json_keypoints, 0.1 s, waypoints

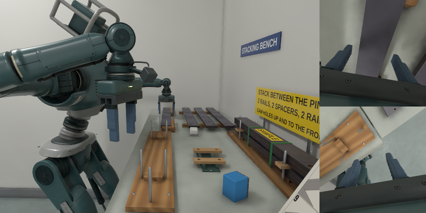R 346 -413 197, 0 0 -100, -26 -97 0, 56. L 307 572 54, 0 0 -100, 99 13 0, 86. Base. Camera 514 -863 335, -17 97 -16, 98 17 -1
{"right": {"points": [346.2, -413.8, 317.1, 356.2, -376.8, 197.2, 336.6, -449.8, 196.9]}, "left": {"points": [307.3, 571.8, 173.7, 359.6, 578.7, 53.6, 254.4, 565.2, 53.8]}, "base": [0.0, 0.0, 0.000]}

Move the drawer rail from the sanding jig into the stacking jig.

{"right": {"points": [346.1, -413.3, 317.2, 356.2, -376.4, 197.4, 337.1, -449.6, 197.1]}, "left": {"points": [307.4, 572.3, 154.3, 354.4, 578.5, 34.2, 260.0, 566.6, 34.4]}, "base": [0.0, -0.1, -0.001]}
